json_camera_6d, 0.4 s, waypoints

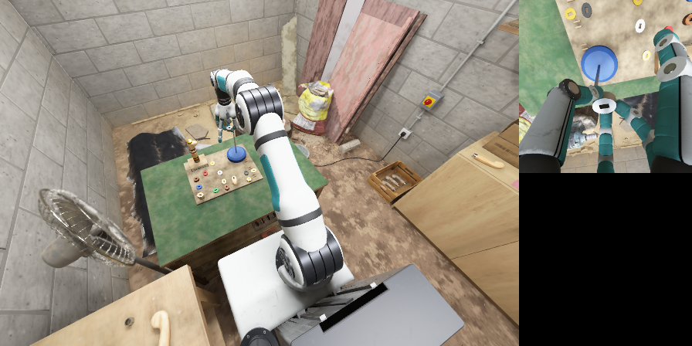R -153 -227 966, 0 59 81, -76 -52 38, 23, tips 0 -18 146, 90 -29 145, 11 16 145, -11 16 145, -89 -29 145. Base. Camera 895, 0 -59 -81
{"arm": {"position": [-0.153, -0.227, 0.966], "rotation": [-0.645, 0.618, -0.450, -0.764, -0.522, 0.378], "gripper": 0.023, "thumb": [0.000, -0.018, 0.146], "index": [0.090, -0.029, 0.145], "middle": [0.011, 0.016, 0.145], "ring": [-0.011, 0.016, 0.145], "little": [-0.089, -0.029, 0.145]}, "base": [0.000, 0.000, 0.000]}

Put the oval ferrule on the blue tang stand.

{"arm": {"position": [-0.140, -0.243, 0.976], "rotation": [-0.604, 0.645, -0.469, -0.797, -0.488, 0.355], "gripper": 0.008, "thumb": [0.000, -0.007, 0.140], "index": [0.090, -0.030, 0.145], "middle": [0.004, 0.009, 0.140], "ring": [-0.005, 0.008, 0.140], "little": [-0.089, -0.029, 0.145]}, "base": [0.000, 0.000, 0.000]}
